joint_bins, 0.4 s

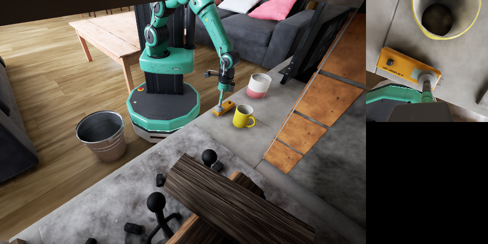R joints -52 23 29 85 0 42 -22, 331 353 437, 0 0 -100, 96 -27 0, 0. Torso joints 266. Camera 1024 198 1024, -70 -3 -71, -6 100 2

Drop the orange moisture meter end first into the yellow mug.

127 71 131 168 127 101 115 0 128
